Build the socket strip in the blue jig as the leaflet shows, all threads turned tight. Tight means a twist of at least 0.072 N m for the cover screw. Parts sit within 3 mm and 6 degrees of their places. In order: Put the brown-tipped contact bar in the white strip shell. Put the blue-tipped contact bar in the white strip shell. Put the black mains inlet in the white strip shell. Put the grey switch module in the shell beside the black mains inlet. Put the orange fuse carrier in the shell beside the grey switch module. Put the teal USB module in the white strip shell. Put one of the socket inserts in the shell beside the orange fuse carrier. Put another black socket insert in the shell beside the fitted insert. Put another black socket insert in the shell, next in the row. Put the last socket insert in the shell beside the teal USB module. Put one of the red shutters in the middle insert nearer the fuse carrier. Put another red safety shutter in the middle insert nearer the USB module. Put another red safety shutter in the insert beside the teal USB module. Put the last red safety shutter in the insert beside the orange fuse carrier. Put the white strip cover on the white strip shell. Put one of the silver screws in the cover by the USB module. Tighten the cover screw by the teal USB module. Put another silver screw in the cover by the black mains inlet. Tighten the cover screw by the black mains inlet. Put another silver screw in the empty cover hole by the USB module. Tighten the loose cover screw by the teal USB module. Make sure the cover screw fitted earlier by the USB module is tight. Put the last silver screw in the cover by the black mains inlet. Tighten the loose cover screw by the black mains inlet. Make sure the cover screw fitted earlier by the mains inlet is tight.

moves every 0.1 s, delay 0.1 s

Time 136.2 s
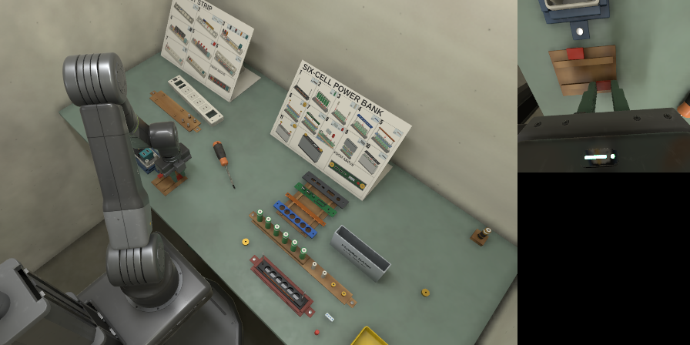C557 R434782421500600500570500572023e421638387

hold
R500494499
R499487500
R496482503
R490481507
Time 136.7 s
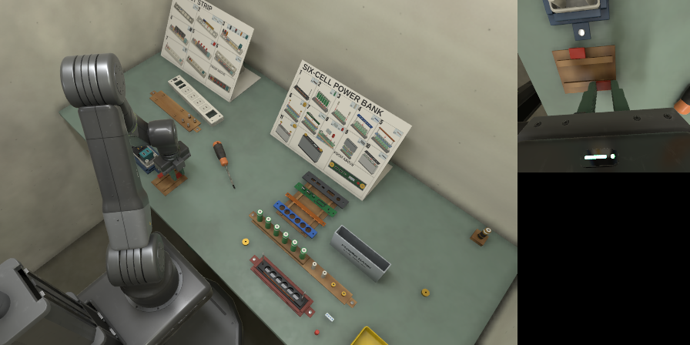C557 R433779421500600500570500572023e421636385

R480481514
R471481520
R465483525
R462485528
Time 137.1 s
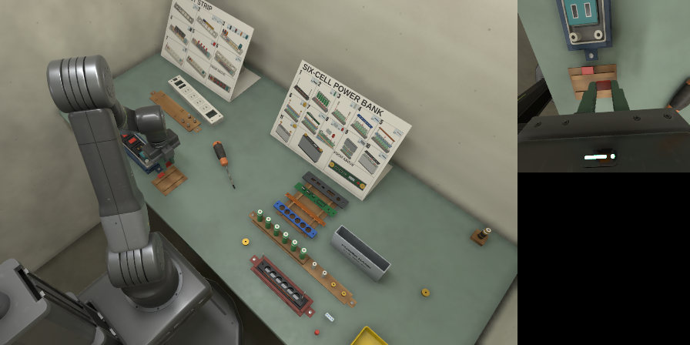C557 R424771428501600500570499572023e418633379

R461488529
R461491528
R463494527
R466496525
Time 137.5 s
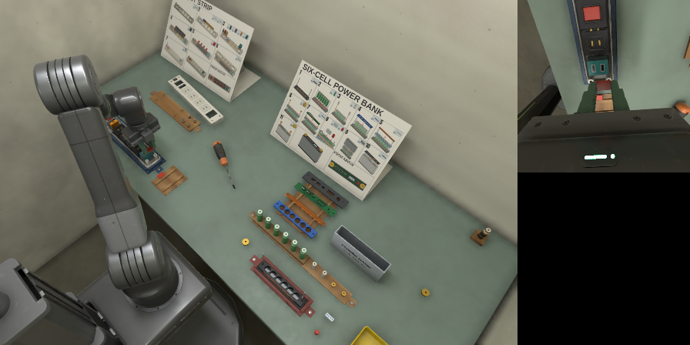C557 R407766441501600500570499572023e411635381

R474501519
R482505513
R491507507
R497507501
